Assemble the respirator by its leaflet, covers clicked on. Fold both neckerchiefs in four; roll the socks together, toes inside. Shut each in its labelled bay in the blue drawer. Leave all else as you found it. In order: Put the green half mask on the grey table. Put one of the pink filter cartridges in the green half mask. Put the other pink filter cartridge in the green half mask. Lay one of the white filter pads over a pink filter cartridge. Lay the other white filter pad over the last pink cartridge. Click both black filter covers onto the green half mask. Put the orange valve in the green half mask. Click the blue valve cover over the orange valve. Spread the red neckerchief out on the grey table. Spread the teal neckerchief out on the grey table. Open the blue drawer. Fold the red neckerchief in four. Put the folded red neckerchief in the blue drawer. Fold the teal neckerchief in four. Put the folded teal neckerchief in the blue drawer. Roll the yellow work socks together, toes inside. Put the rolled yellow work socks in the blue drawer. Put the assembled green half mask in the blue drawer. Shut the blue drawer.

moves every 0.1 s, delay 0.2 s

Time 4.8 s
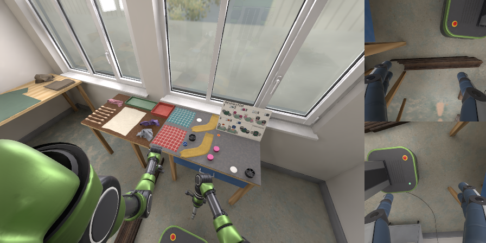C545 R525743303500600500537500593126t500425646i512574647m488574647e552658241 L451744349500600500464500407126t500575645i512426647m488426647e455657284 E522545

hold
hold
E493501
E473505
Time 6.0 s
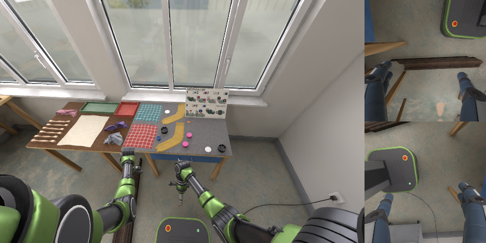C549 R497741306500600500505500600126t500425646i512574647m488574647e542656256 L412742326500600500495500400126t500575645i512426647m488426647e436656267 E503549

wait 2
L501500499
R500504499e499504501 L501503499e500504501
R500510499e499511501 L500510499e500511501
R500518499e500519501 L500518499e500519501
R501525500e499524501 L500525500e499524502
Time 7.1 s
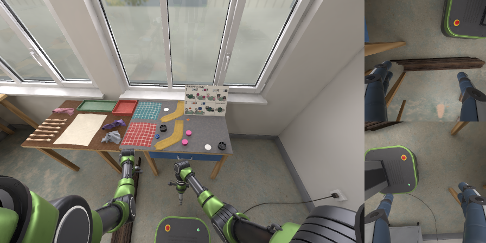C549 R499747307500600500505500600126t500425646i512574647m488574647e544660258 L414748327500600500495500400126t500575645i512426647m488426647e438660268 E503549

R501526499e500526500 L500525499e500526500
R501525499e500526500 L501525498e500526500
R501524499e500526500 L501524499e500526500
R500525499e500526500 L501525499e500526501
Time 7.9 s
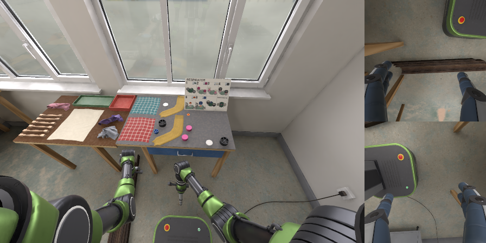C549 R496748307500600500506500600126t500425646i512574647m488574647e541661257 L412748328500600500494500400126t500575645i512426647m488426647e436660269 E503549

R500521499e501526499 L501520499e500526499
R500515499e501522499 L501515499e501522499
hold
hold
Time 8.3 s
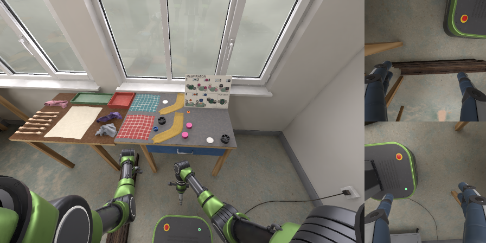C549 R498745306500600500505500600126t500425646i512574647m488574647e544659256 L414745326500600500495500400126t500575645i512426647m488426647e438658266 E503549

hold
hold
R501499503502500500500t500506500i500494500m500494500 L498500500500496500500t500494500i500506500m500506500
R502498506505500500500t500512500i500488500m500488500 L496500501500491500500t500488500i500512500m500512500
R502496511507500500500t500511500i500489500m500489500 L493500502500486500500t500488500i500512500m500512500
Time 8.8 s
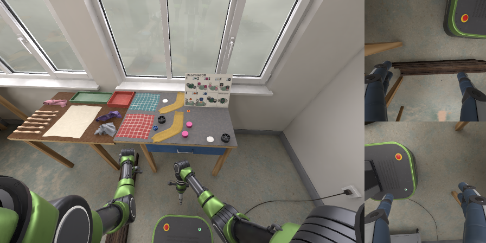C549 R501744306500600500505500600126t500426646i512572647m488572647e547659256 L417744326500600500496500400126t500574646i512428647m488428647e441658266 E503549

R502495513509500500500t500511499i500490499m500490499 L492500502500483500500t500489500i500511500m500511500
R502494516511500499500t500511499i500489499m500489499 L491500502500480500500t500497500i500500499m500500499
R502494517512500499500t500511500i500489500m500489500 L490500502500479500500t500489501i500508501m500508501
R503494518512500499500t500512500i500488500m500488500 L489500502500478500500t500498500i500503500m500503500
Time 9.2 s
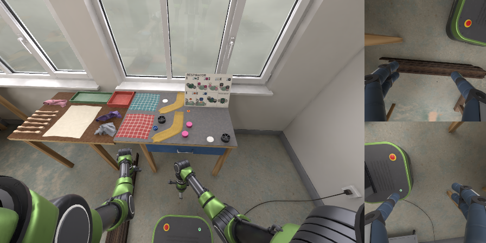C549 R502742311501600510505490599098t500442645i512557647m488557647e548659254 L414745327500600500514500401102t500560646i512441647m488441647e439657269 E503549

R503494518512500500500t500513500i500487500m500487500 L489500502500478500500t500497499i500505500m500505500
R503495517512500500500t500512500i500488500m500488500 L489500502501477500500t500493500i500506500m500506500
R503494518512500499500t500505500i500496500m500496500 L490500502500477500500t500477499i500517500m500517500
R502494518512500499500t500518498i500486499m500486499 L489500502500477500500t500495500i500504500m500504500
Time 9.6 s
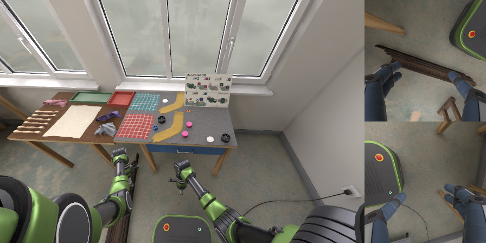C549 R503740318501597523505477597068t500457645i512542646m488542646e549660252 L410745328500600500540500408092t500555646i512446647m488446647e436656271 E503549

R502494518512500499500t500504500i500497500m500497500 L489500502500478500500t500508499i500495499m500495499
R503494517512500500500t500517497i500486498m500486498 L489500503501478500500
R503494517512500500500t500494501i500503501m500503501 L490500502501478500500
R503494517512500500500 L490500502500477500500i500498500m500498500
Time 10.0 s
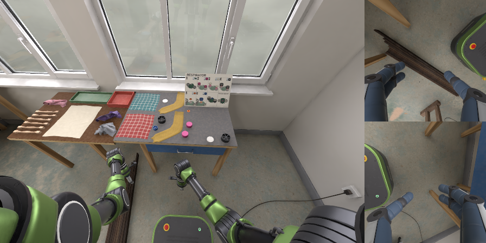C549 R503738324502593537505463593049t500468645i512534646m488534646e550660251 L406745329500600500563500422088t500553646i512448647m488448647e433655273 E503549

R503494518512500499500i500507501m500507501 L489499502500477500500
R502494518512500499500 L489497503500477500500
R502494518512500499500 L489494502500478500500
R502494518512500500500 L490491502500478500500
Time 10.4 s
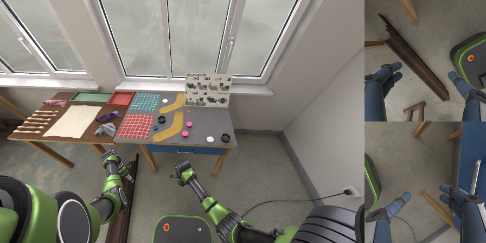C549 R504736331503587549504451587058t500462646i512537647m488537647e551660249 L402745330500600500581500442093t500555645i512446646m488446646e430655273 E503549

R503494518512500500500 L490489501500478500500
R503495518512500500500 L490488502501478500500
R503495517512500499500 L490487502501478500500
R503495517512500499500 L490487502500477500500
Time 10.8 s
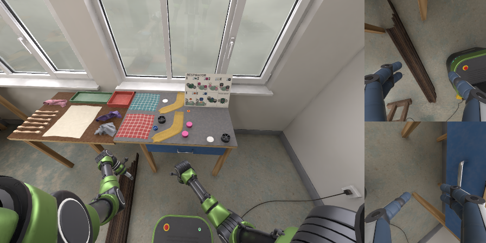C549 R505734339503579562504438578059t500462646i512538647m488538647e551660248 L398742331500600500595500468093t500556645i512446646m488446646e429655271 E503549

R503494517512500499500 L490487501500477500500
R503494518512500500500 L489487501500477500500
R502494518512500500500 L490487501500478500500
R503494518512500500500 L489487502500478500500
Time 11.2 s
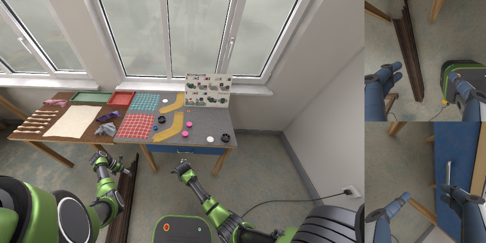C549 R506733344504570571504429570059t500461646i512538647m488538647e552660248 L395738332500600500600500491093t500556645i512446646m488446646e428656269 E503549

R503494518512500499500 L490487503500478500500
R503495518512501499500 L489487502500478501500
R502495518512501499500 L490487502501478501500
R502495516511500500500 L491488501501479500500
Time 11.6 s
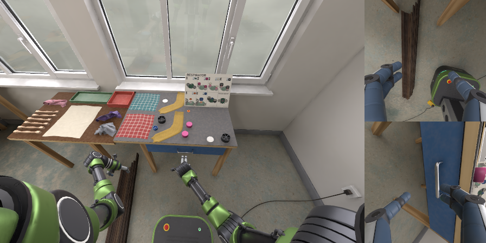C549 R506731351505560580503420560059t500461646i512538647m488538647e552660248 L391734333500600500598500517093t500556645i512446646m488446646e428656266 E503549

R502495514510500500500 L492489501500481500500
R502496511508500500500 L493491501500485500500
R502497509506500500500 L495493501500489500500
R502498505504500500500 L497495500500493500500
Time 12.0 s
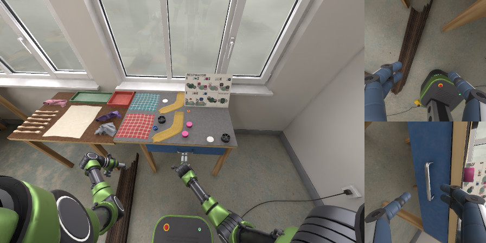C549 R507729357505550586503413550059t500461646i512538647m488538647e551660249 L388730333500600500592500539093t500556645i512446646m488446646e429657264 E503549

hold
hold
hold
hold
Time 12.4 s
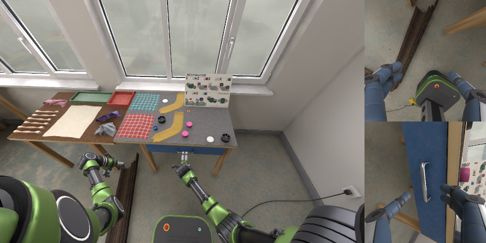C549 R507729358505547588503412547059t500461646i512538647m488538647e551660249 L387729333500600500589500545093t500556645i512446646m488446646e429657264 E503549

hold
L501499499
R501499499
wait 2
R502503503502500500500t500505500i500495500m500495500
R503507506505500499500
R504512511508500499500t500505500i500495500m500495500 L501499499
R505515514510500499500t500505500i500495500m500495500
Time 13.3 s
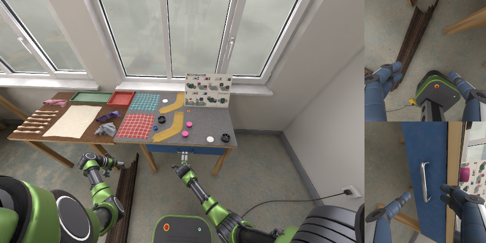C549 R508730359506545589503411545053t500465646i512535647m488535647e551660250 L387729333500600500589500545093t500556645i512446646m488446646e429657264 E503549

R506517518511500500500t500505500i500495500m500495500
R506518520510500500500t500504499i500496499m500496499
R505515522507500500500t500513497i500490498m500490498
R504512522504499500500t500504499i500497499m500497499
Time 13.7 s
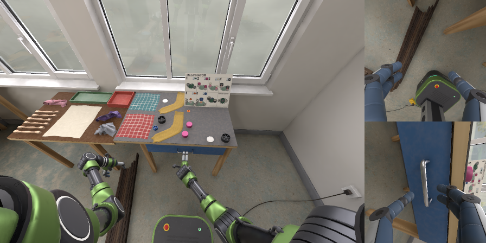C549 R509735365506534594502406534043t500470646i512530647m488530647e548659254 L387729333500600500589500545093t500556645i512446646m488446646e429657264 E503549

R503508519t500498501i500500501m500500501
R502506515i500503501m500503501
R501503509500500500500t500496501
R501501504
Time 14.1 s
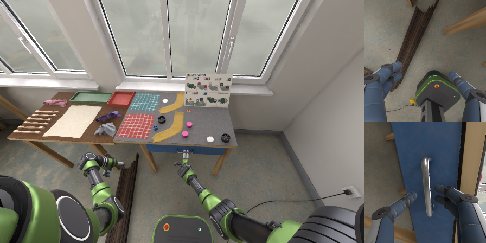C549 R510739372505531595502405531038t500472646i512527647m488527647e544657262 L387729333500600500589500545093t500556645i512446646m488446646e430657263 E503549

hold
hold
R501497499t500505500i500496500m500496500
R501496499i500495500m500495500
R501496498t500505500i500495500m500495500
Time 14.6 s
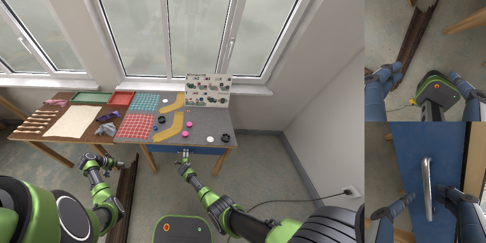C549 R510739373506531595502405531039t500471646i512528647m488528647e543656264 L387729333500600500589500545093t500556645i512446646m488446646e430657263 E503549

Rt500505500i500495500m500495500
Rt500505500i500495500m500495500
Rt500505500i500495500m500495500
Rt500505500i500495500m500495500
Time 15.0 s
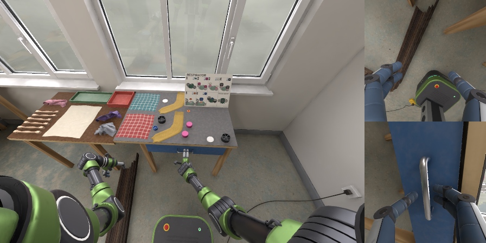C549 R510738373506531595502405531027t500478646i512522647m488522647e544657263 L387729333500600500589500545093t500556645i512446646m488446646e429657263 E503549

Rt500505500i500495500m500495500
Rt500505500i500495500m500495500
Rt500505500i500495500m500495500
Rt500505500i500495500m500495500
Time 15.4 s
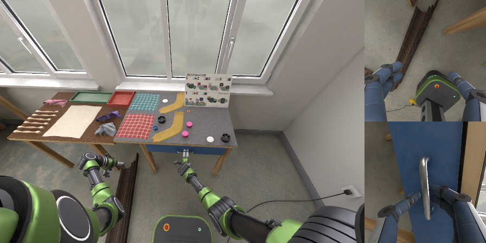C549 R510738373506531595502405531015t500484646i512516647m488516647e544657263 L387729333500600500589500545093t500556645i512446646m488446646e429657263 E503549

Rt500505500i500495500m500495500
Rt500505500i500495500m500495500
Rt500505500i500495500m500495500
Rt500504500i500495500m500494500
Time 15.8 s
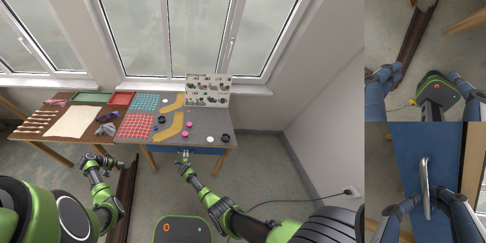C549 R510738373506531595502405531003t500490646i512510647m488510647e544657263 L387729333500600500589500545093t500556645i512446646m488446646e429657264 E503549

Rt500513493i500490495m500490495
Rt500525484i500481489m500480489
Rt500533475i500474483m500474483
Rt500529477
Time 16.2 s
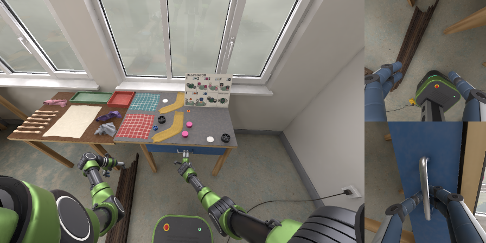C549 R510738373506531595502405531000t500495645i512505646m488505646e544657263 L387729333500600500589500545093t500556645i512446646m488446646e429657263 E503549

Rt500528479i500479487
hold
Rt500526481m500480488
R500496498
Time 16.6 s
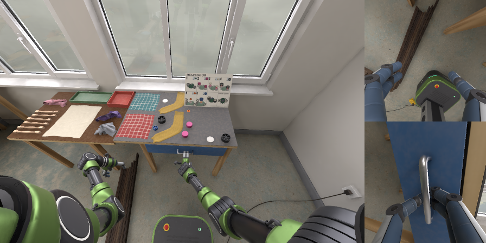C549 R510739373506531595502405531000t500499641i512500643m488500643e544657263 L387729333500600500589500545093t500556645i512446646m488446646e430657263 E503549

R499496495
R499496491
R499496487
R499496485
R499496483
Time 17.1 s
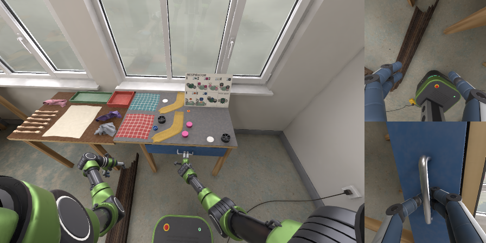C549 R510739371506531595502405531000t500499641i512500643m488500643e545657261 L387729333500600500589500545093t500556645i512446646m488446646e430657263 E503549

R499496483501501501500
R499496484
R499496487
R499496489
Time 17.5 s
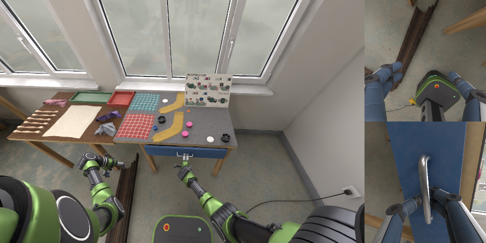C549 R510739366506531595502405531000t500499641i512500643m488500643e547659256 L387729333500600500589500545093t500556645i512446646m488446646e430657263 E503549

R499496492
hold
hold
hold
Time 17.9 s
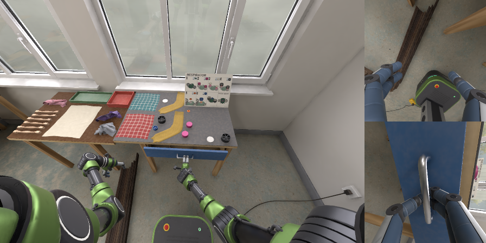C549 R510739363507531595502405531000t500499641i512500643m488500643e548659254 L387729333500600500589500545093t500556645i512446646m488446646e430657263 E503549

R499496498
R499496493
R499496486
R498496478500499500500
R498496472
R498496469
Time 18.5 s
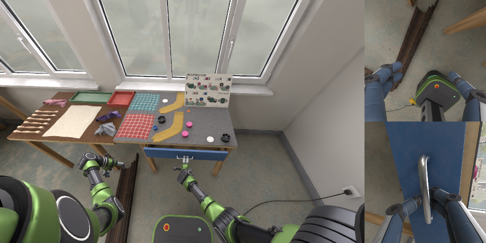C549 R510739360507531595502405531000t500499641i512500643m488500643e549660251 L387729333500600500589500545093t500556645i512446646m488446646e430657263 E503549

R498496467
R498496466
R498496465
R498496464
